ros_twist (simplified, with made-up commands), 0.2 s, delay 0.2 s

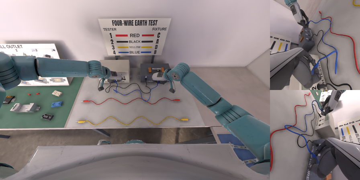R 528 -172 87, 29 -28 -92, 49 86 -11, 2, tips 18 34 106, 18 57 108, 7 45 62. L 535 132 90, 29 24 -93, -40 91 11, 2, tips 18 -34 106, 19 -57 108, 7 -45 62. Base. Head -1 56. Camera 126 -1 588, 56 -1 -83, -1 -100 0

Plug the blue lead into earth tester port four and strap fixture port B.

right_twist: {linear: {x: 0.035, y: 0.043, z: -0.075}, angular: {x: -0.01, y: 0.03, z: 0.70}}
right_gripper: {position: 0.000}
right_thumb: {thumb_x: -0.001, thumb_y: 0.009, thumb_z: -0.008}
right_index: {index_x: 0.000, index_y: -0.005, index_z: -0.002}
right_middle: {middle_x: 0.000, middle_y: 0.000, middle_z: 0.000}
left_twist: {linear: {x: 0.028, y: -0.094, z: -0.086}, angular: {x: 0.01, y: 0.07, z: -0.60}}
left_gripper: {position: 0.000}
left_thumb: {thumb_x: 0.000, thumb_y: 0.000, thumb_z: 0.000}
left_index: {index_x: 0.000, index_y: 0.000, index_z: 0.000}
left_middle: {middle_x: 0.000, middle_y: 0.000, middle_z: 0.000}
cmd_vel: {linear: {x: 0.000, y: 0.000}, angular: {z: 0.00}}
head: {pan: 0.00, tilt: 0.00}
